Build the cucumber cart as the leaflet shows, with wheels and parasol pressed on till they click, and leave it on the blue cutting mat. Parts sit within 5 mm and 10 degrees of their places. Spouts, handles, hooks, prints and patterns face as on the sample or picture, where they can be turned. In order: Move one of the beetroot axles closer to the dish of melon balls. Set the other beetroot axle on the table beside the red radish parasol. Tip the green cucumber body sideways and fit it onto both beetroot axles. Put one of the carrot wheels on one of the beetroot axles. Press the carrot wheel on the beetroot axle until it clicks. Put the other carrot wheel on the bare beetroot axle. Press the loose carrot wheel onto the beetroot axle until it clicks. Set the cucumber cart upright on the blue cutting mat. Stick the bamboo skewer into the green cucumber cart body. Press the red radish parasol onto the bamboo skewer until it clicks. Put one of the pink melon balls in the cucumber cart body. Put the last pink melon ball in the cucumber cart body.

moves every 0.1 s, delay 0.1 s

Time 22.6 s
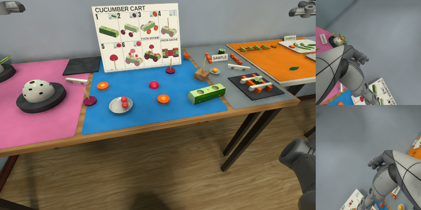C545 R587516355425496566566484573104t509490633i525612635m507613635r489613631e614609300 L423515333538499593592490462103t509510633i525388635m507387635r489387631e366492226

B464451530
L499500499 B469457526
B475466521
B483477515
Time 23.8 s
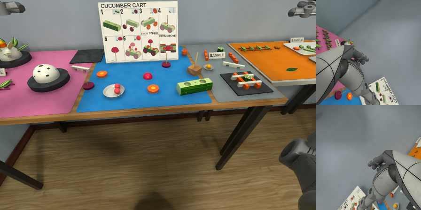C545 R587517355425496566566484573104t509490633i525612635m507613635r489613631e615609300 L423515333538500593592490463103t509510633i525388635m507387635r489387631e369492223

R499484499e499486500 L499485499e500484501
R499478498e499480500 L499479498e500478501
R500474498e501476501 L499474498e500478499
R500471499e503472503 L499471499e500478499
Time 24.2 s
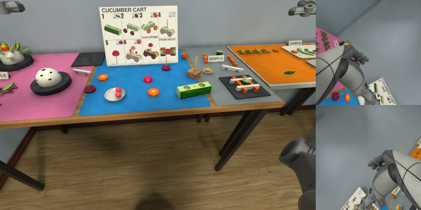C545 R587516355425496566566484573104t509490633i525612635m507613635r489613631e615610300 L423515333538500593592490463103t509510633i525388635m507387635r489387631e369493223

R500473499e502474502 L500473499e500478499
R500478499e499479500 L500478498e501478501
R500479499e498481499 L500479498e501477501
R499478499e499480499 L499478499e501477501
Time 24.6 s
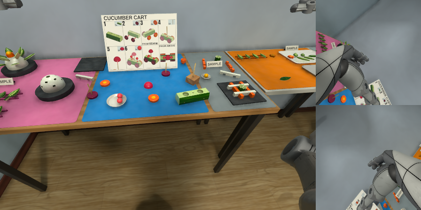C545 R587515355425496566566484574104t509490633i525612635m507613635r489613631e616608301 L423514333538500593592490463103t509510633i525388635m507387635r489387631e368494222

R499477498e500479500 L499478499e501477501
R500478498e499479500 L499478498e501478501
R500477498e500478501 L500477498e500477501
R500477499e499479500 L500477498e501477501
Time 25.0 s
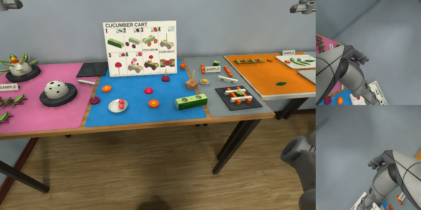C545 R587515355425496566566484573104t509490633i525612635m507613635r489613631e616609300 L423514333538500593592490463103t509510633i525388635m507387635r489387631e368494222

R500476499e500478500 L500477499e501476501
R500477499e499479500 L499477499e501477501
R499478499e499479500 L499477499e501477501
R499481499e498482499 L500481498e501477502
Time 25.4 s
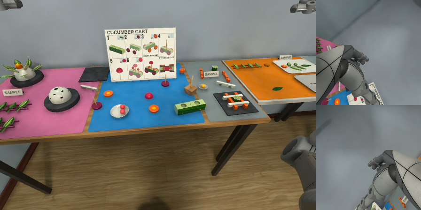C545 R587515355425496566566484574104t509490633i525612635m507613635r489613631e616609300 L423514333538500593592490463103t509510633i525388635m507387635r489387631e368494222

R500486498e496487497 L500486498e502477504
R500492498 Le501486503
hold
hold
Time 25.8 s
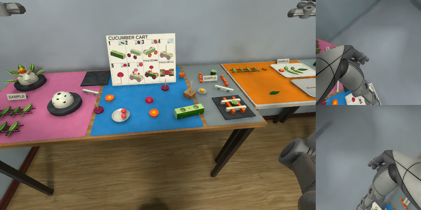C545 R587517355425496566566484573104t509490633i525612635m507613635r489613631e615610300 L423516333538500593592490463103t509510633i525388635m507387635r489387631e369492223

hold
hold
hold
R498499499500499501500
R493498498500496502500e499500500
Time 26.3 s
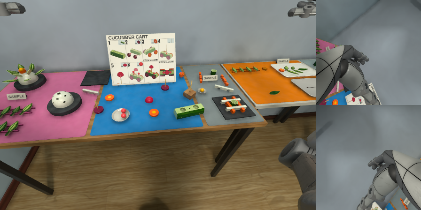C545 R587517355425496566566484574104t509490633i525612635m507613635r489613631e615609300 L423516333538500593592490463103t509510633i525388635m507387635r489387631e369492223

R484496497500492505500e499500501
R474494496500487508500e499500502
R464493494499481512500e497501503
R457491490497475516500e496501503
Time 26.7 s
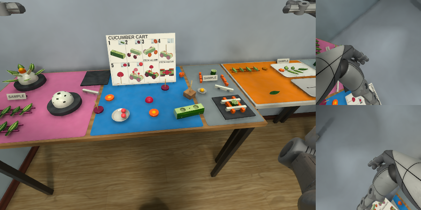C545 R579515354417490555556489582104t509490633i525612635m507613635r489613631e615609300 L423516333538500593592490463103t509510633i525388635m507387635r489387631e369492223

R453490486494471520500e494501504
R450488482491466524500e494501505
R450487478486461528500e493502505
R455485477479457531500e492502505
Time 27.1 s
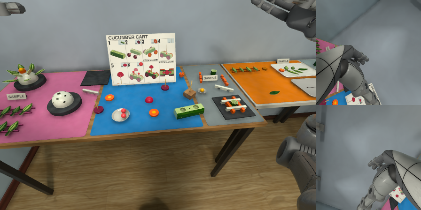C545 R559510347408467519517510598104t509490633i525612635m507613635r489613631e613609302 L423516333538500593592490463103t509510633i525388635m507387635r489387631e369492223

R461484478472453534500e491502505
R468483483464451535500e490503506
R476482492457449536500e490503506
R484480502451448536500e492500506
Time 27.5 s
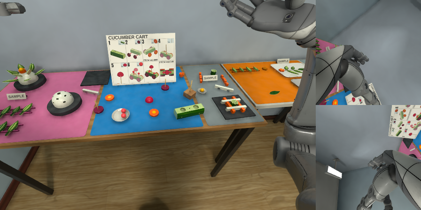C545 R545502338433427489445540573104t509490633i525612635m507613635r489613631e610610304 L423516333538500593592490463103t509510633i525388635m507387635r489387631e369492223

R493479513446448535500e495497507
R501478524443450533500e499493508
R505481535441453532500e503489507
R503488547438455530500e506486507
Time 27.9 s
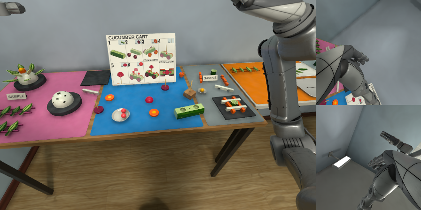C545 R544493344470406516404529497104t509490633i525612635m506613635r489613631e609608306 L423516333538500593592490463103t509510633i525388635m507387635r489387631e369492223

R498501558434456529500e507485506
R491517565432459527500e507485506
R483533567430462526500
R476548565429467525500
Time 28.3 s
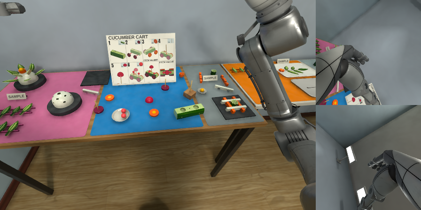C545 R542497373471449581433450445104t509490633i525612635m506613635r489613631e612602309 L423516333538500593592490463103t509510633i525388635m507387635r489387631e369492223

R472561558428472523500e509484503
R471572549429477520500e509485502
R472580538431482518500e508485502
R474584526433487516500e508486502
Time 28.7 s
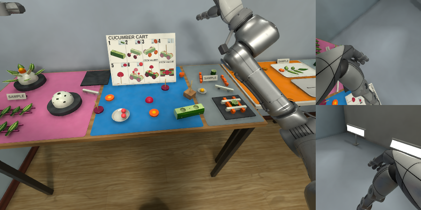C545 R530526396442521579471404504104t509490633i525612635m506613635r489613631e615596311 L423516333538500593592490463103t509510633i525388635m507387635r489387631e369492223

R478584515437493513500e508486502
R482581505441497510500e507486502
R487574497447500507500e506487502
R492566491453502504500e506488501
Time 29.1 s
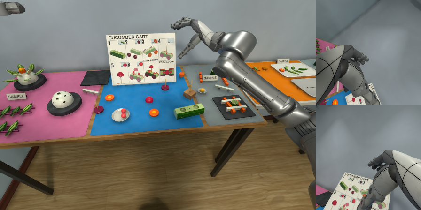C545 R521557400429558540482430569104t509490633i525612635m506613635r489613631e617591311 L423516333538500593592490463103t509510633i525388635m507387635r489387631e369492223

R496558487459503502500e505488502
R498547486467504501500e504490502
R499537486474504500500
R500526488480503499500
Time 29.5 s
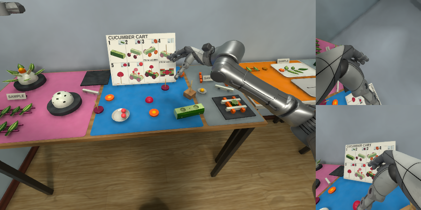C545 R518584394426567503489484598104t509490633i525612635m506613635r489613631e620587311 L423516333538500593592490463103t509510633i525388635m507387635r489387631e369492223

R500516492487501499500
R501507496494501499500
hold
R500499498500500500500
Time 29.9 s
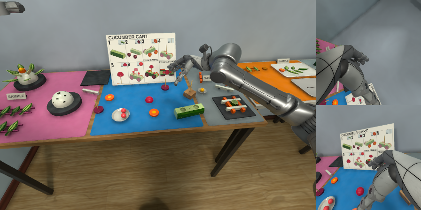C545 R518590391426567493491500600104t509490633i525612635m506613635r489613631e620587311 L423515333538500593592490463103t509510633i525388635m507387635r489387631e369492223

hold
R500499499
hold
L500501499499500498500
L501505499497501494500
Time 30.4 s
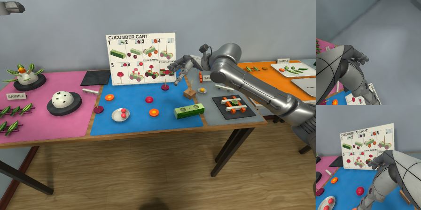C545 R518590391426567493491500600104t509490633i525612635m506613635r489613631e620587311 L423516333538500593592490463103t509510633i525388635m507387635r489387631e369492223

L502511498495502490500e495504502
L503515498492503486500e493507501
L506519497490504482500e491510502
L510520496489505478500e489513502
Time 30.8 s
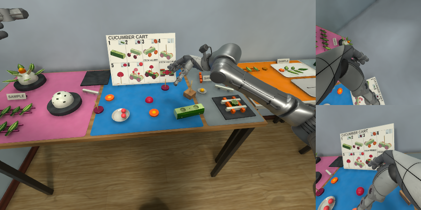C545 R518590391426567493491500600104t509490633i525612635m506613635r489613631e620587311 L424521333540501591588472462103t509510633i525388635m507387635r489387631e367494223

L515521494487507473500e487517503
L520519493486508468500e485521504
L524516492485508463500e483524506
L529510490484509458500e483527506
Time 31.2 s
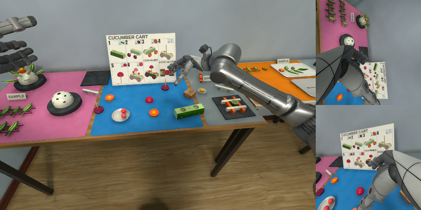C545 R518591391426567493491500600104t509490633i525612635m506613635r489613631e620587311 L431529331549499587565433463103t509510633i525388635m506387635r489387631e362501224

L532500489484510454500e482530507
L533488489484510450500
L531475490484509445500
L524463493484508442500
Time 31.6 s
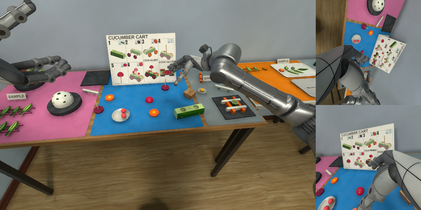C545 R518590391426567493491500600104t509490633i525612635m506613635r489613631e620587311 L444528327553484583504402479103t509510633i525388635m506387635r489387631e355512227

L514452498483507438500e484541515
L500444505483506436500e485544518
L484441513482505434500e486547520
L466443522480502433500e489547522
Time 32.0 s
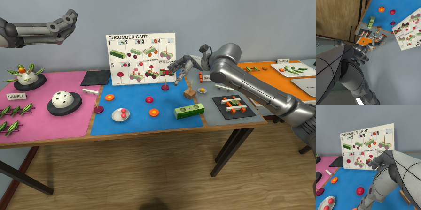C545 R518590391426567493491500600104t509490633i525612635m506613635r489613631e620587311 L447507328536465586426433504103t509510633i525388635m506387635r489387631e349526232

L451452532478500432500e490549523
L439466541476499433500
L431485551474497435500
L428505558471496437500e500546530
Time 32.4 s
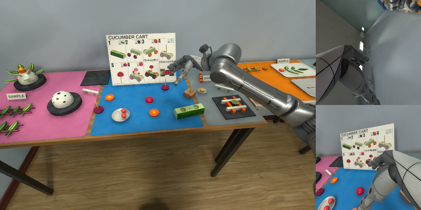C545 R518590391426567493491500600104t509490633i525612635m506613635r489613631e620587311 L425490343506478597403523511103t509510633i525388635m506387635r489387631e346543240

L432528561468496439500e503544529
L442550562465496443500e506544531
L455567559463496447500e509542532
L471580554462498452500e511537531
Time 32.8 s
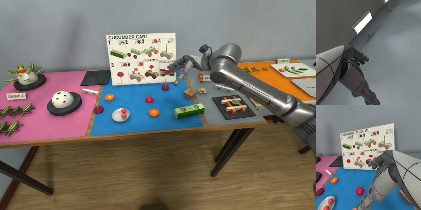C545 R518590391426567493491500600104t509490633i525612635m506613635r489613631e620587311 L399506368501525597453586479103t509510633i525388635m506387635r489387631e347559250

L487589546461499456500e512534528
L503592536461500461500e513533526
L516589526462501466500e514528526
L525584517463503471500e514524524
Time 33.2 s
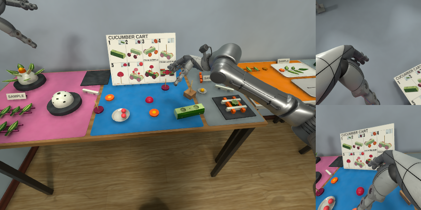C545 R518590391426567493491500600104t509490633i525612635m506613635r489613631e620587311 L396544385529564571504574432103t509510633i525388635m506387635r489387631e351573260

L529575508466504476500e514521522
L531565501470505481500e513518519
L531554496474506484500e512515517
L529543493477506487500e511512515
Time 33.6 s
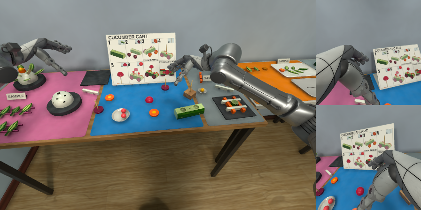C545 R518590390426567493491500600104t509490633i525612635m506613635r489613631e620587311 L409574387556575536516532407103t509510633i525388635m506387635r489387631e356582268

L525534492481506490500e510509514
L521526491485505493500e508507511
L516519492489504495500
L511511494493503496500
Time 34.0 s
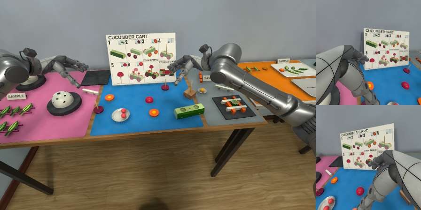C545 R518590390426567493491500600104t509490633i525612635m506613635r489613631e620587311 L419588383568572512511505401103t509510633i525388635m506387635r489387631e360587273

L506505496496502498500
hold
hold
hold
hold
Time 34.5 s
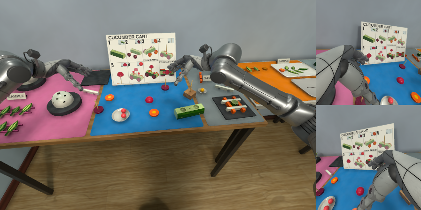C545 R518590390426567493491500600104t509490633i525612635m506613635r489613631e620587311 L421590382570571506509500400103t509510633i525388635m506387635r489387631e360587274

hold
L500498499
hold
hold
L501499498
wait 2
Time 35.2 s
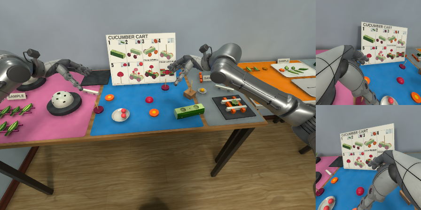C545 R518590390426567493491500600104t509490633i525612635m506613635r489613631e620587311 L421590381570571506509500400103t509510633i525388635m506387635r489387631e360587274

Ri498500500m499490500r500496501
Ri495500500m498463491r499475499
Ri493500500m499442467r499439478
Ri494500499m501450450r500437450
Rm501474461r502463445
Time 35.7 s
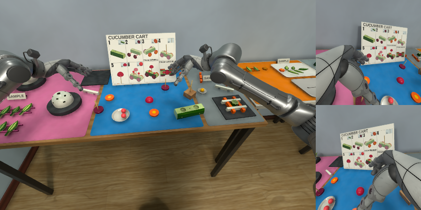C545 R518590390426567493491500600087t509490633i520612635m505573624r487581628e620587311 L421590381570571506509500400103t509510633i525388635m506387635r489387631e360587274

Rm501493482r502491464
Rr501501488
Rm500500494r500500496
Rm500500495
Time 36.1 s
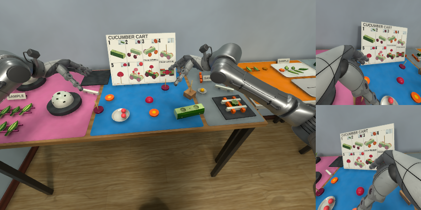C545 R518590390426567493491500600071t509490633i517608636m506547585r489544574e620587311 L421590381570571506509500400103t509510633i525388635m506387635r489387631e360587274

Li498500500m499510500r500504501
Li495500500m499537491r499525499
Li493500500m499558467r499561478
Li494500500m501550450r500563450
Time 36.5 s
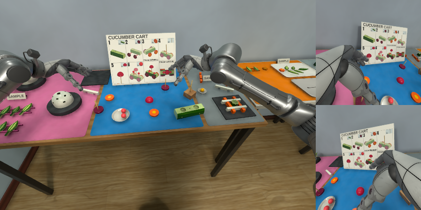C545 R518590390426567493491500600071t509490633i517608636m506547581r489544572e620587311 L421590381570571506509500400098t509510633i523388635m506403634r488395632e360587274

Lm501526461r502538445
Lm501507482r502509464
Lm501502493r501499488
Lm500500495r500500496
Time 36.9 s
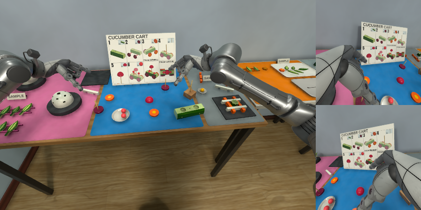C545 R518590390426567493491500600071t509490633i517608636m506547581r489544572e620587311 L421590381570571506509500400073t509510633i517388634m507453586r489457576e360587274

Rt500503501i499501500 L500499499t500497501i499506501m500500496
R501502504500502500500t501507501i499498500 L499505498500498500500t501493501i499509501
R502507509500505500500t502510501i500494500 L497513497500496500500t502490501i500511501r500500499
R502515518500509500500t502510500i500491500 L493526495500492500500t502490500i500510500
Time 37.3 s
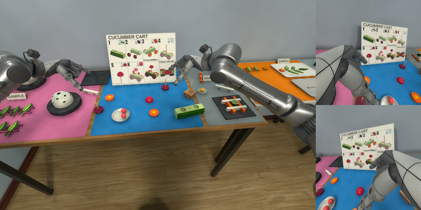C545 R518591391426567494492500600068t509493634i516607636m506547581r489544572e620587311 L421591381570571507510500401067t509507634i516394635m507453581r489457572e360588273

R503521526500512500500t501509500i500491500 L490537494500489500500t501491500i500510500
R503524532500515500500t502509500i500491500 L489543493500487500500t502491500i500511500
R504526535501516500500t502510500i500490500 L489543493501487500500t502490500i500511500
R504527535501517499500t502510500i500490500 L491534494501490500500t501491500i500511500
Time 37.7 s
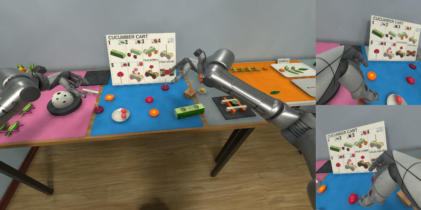C545 R519598402426567505507501600050t511505634i516596636m506547581r489544572e614594312 L417604380568571516524500403048t511494634i516407635m507453581r489457571e361596266

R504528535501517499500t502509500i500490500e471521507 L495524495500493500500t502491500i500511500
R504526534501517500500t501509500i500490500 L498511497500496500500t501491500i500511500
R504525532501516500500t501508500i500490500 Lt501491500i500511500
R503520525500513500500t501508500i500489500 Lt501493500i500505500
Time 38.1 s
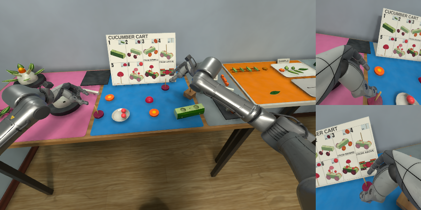C545 R521609417429567521529500596032t513517634i516583636m506547580r489544572e604602315 L414615379566571524534500406029t513483634i516421635m507453581r489457571e363604260

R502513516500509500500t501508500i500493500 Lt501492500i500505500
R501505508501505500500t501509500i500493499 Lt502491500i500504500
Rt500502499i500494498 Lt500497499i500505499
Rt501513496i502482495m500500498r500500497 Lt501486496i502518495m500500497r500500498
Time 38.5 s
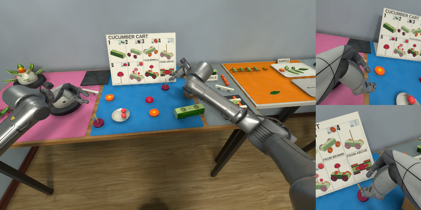C545 R522615425433567530541500591016t515527634i517573636m506547580r489544572e596606316 L414615378566571524535500406016t515473634i516429636m507453581r489457571e364604260

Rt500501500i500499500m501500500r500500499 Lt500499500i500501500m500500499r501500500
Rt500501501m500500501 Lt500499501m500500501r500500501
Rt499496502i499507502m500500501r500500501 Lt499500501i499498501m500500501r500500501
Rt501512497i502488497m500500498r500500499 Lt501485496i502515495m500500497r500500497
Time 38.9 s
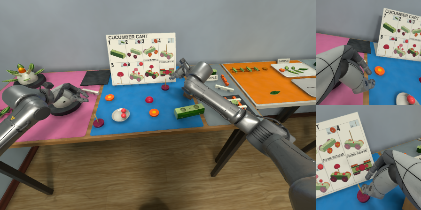C545 R522615425433567531542500591009t516532634i517566634m507547580r489544570e595606316 L414615379566571524535500406008t516468634i517434635m507453580r490457571e363604260

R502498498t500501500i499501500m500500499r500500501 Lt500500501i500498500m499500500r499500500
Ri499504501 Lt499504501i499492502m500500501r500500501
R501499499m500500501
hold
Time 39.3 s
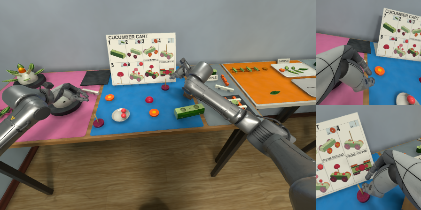C545 R522615425433567531542500591006t516535634i517566635m507547579r489544571e596606316 L414615379566571524535500406004t516465634i517436634m506453580r489457571e363604260

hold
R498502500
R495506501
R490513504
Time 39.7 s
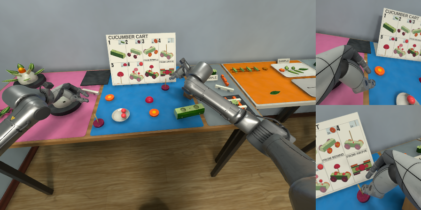C545 R521616425433567531542500591009t516532634i517569635m507547580r489544572e595607316 L414615379566571524535500406009t516468634i517432636m507453580r489457572e363604260

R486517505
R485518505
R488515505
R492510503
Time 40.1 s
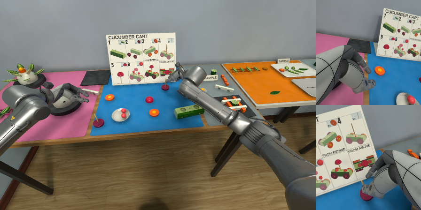C545 R516622428433567531542500591009t516532634i516569635m507547580r489544572e589609317 L414615379566571524535500406009t516468634i517432636m507453580r489457572e364604260

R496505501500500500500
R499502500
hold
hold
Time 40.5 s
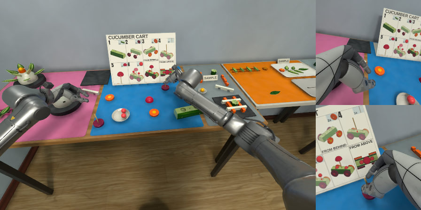C545 R514626429433568531542500591009t516532634i516569635m507547580r489544572e586610317 L414615379566571524535500406009t516468634i517432636m507453580r489457572e363604260

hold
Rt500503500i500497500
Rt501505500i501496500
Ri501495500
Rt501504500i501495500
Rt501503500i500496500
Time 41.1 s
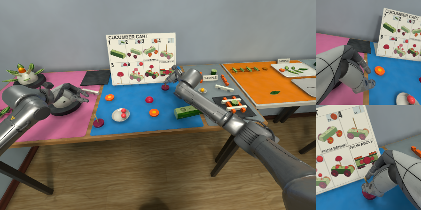C545 R514626429433568531542500591003t516536634i517565635m507547580r489544572e586610317 L414615379566571524535500406009t516468634i517432636m507453580r489457572e363604260

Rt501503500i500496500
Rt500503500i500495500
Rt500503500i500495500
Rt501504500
